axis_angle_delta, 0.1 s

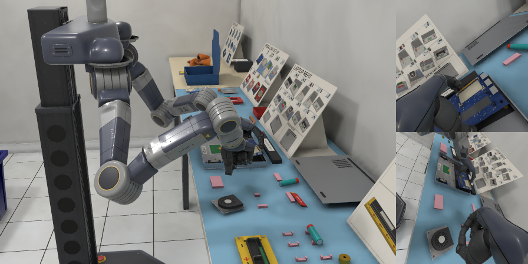R 407 -337 112, 1 0 -100, 49 87 0, 0, tips 17 41 106, 20 50 107, 7 45 63, -10 43 56, -22 42 51. L 526 4 39, 20 -4 -98, -98 1 -20, 81, tips 16 1 124, 24 -95 125, 7 -95 125, -10 -43 56, -22 -42 51. Base. Camera 219 -1321 620, 9 93 -36, 100 -10 0

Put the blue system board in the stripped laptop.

right position: 0.0 0.0 0.0; gripper: 0.0; thumb: 0.3 1.6 -1.1; index: 0.3 -1.4 -1.1; middle: 0.0 -0.1 0.1; ring: 0.0 0.0 0.0; little: 0.0 0.0 0.0
left position: 0.0 0.1 -0.6; rotation: 0.15 -0.73 0.67 0.1; gripper: 6.6; thumb: 0.0 -1.1 0.1; index: 0.0 0.4 0.1; middle: 0.0 0.4 0.0; ring: 0.0 0.1 0.0; little: 0.0 0.0 0.0
base: 0.0 0.0 0.0
